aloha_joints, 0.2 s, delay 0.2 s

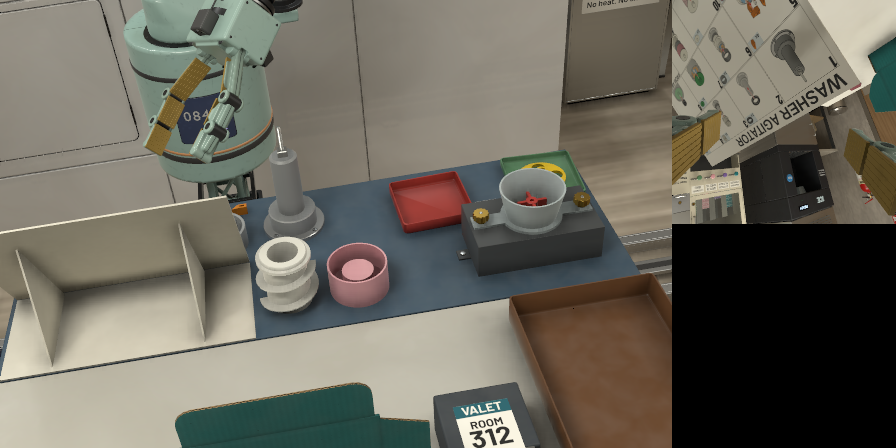R joints -24 26 142 -107 52 7, 672 4 313, 63 -54 -56, 77 56 31, 136. Torso joints 157. Camera 1817 169 1037, -78 4 -63, 13 99 -10
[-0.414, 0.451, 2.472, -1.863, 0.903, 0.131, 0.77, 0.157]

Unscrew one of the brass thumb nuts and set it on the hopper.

[-0.632, 0.529, 2.293, -1.476, 1.016, 0.131, 0.38, 0.156]
